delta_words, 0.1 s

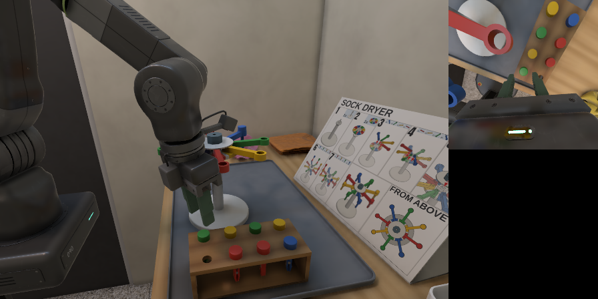R -54 260 366, 11 99 10, 62 1 -78, 38. Base. Camera 396, -1 36 93, 100 4 0

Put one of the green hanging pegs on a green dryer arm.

R down 14 near 1 ccw 1 B500500500
